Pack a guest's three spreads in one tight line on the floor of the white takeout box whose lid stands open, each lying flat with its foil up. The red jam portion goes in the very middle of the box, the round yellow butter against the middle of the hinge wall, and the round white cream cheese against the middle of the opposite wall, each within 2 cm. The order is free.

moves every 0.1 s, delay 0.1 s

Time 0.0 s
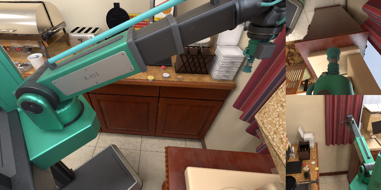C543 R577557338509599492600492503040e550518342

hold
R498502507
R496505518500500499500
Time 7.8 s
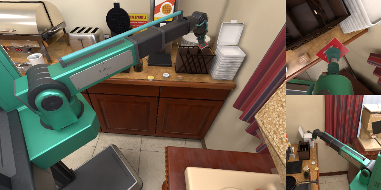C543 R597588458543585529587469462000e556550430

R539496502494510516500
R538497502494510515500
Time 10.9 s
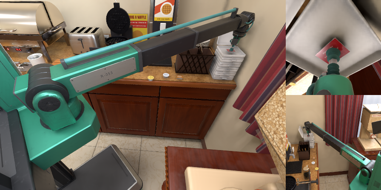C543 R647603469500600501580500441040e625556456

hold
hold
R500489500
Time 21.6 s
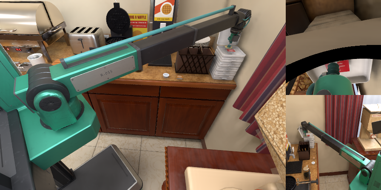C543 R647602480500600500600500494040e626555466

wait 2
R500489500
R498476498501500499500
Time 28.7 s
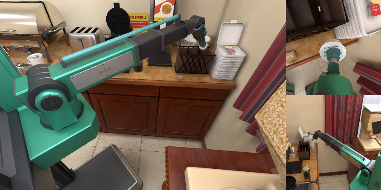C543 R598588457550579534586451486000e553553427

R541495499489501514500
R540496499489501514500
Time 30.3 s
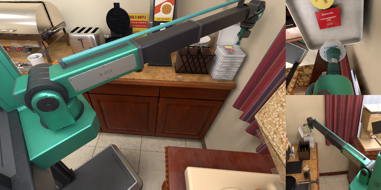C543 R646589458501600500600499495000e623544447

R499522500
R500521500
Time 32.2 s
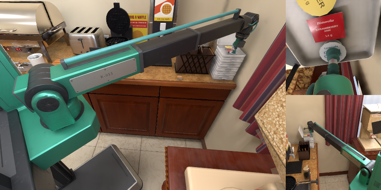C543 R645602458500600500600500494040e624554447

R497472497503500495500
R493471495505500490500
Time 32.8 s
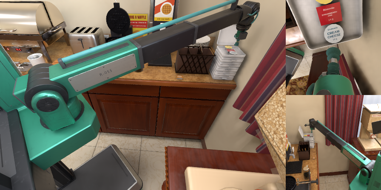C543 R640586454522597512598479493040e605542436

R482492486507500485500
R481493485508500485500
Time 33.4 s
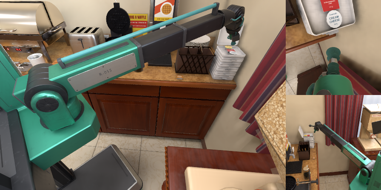C543 R628581444553581527585449487040e578546419

R483494486504501490500
R485495487503500494500
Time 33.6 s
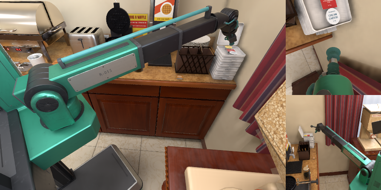C543 R624579441560574530580441484040e571547415

R492497492
R497499497
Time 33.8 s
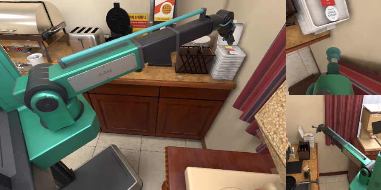C543 R621578438563571531578439483040e568548412

hold
hold
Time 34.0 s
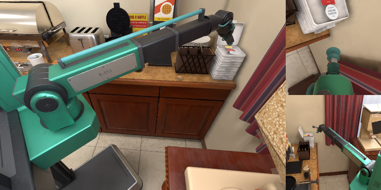C543 R621578438563571531578439483040e568547412

hold
hold
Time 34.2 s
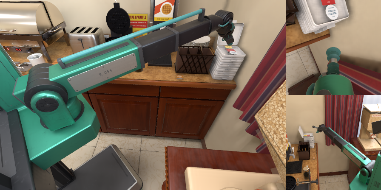C543 R621578438563571531578439483040e568547412

hold
hold
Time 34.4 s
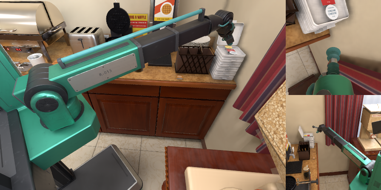C543 R621578438563571531578439483040e568547412

hold
hold
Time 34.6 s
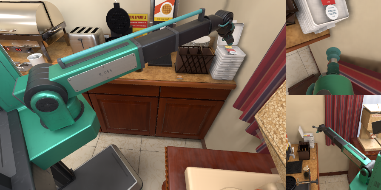C543 R621578438563571531578439483040e568547412

hold
hold
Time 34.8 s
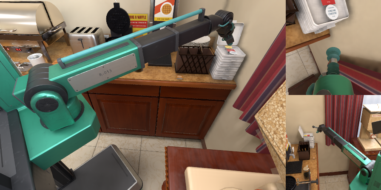C543 R621578438563571531578439483040e568547412

done
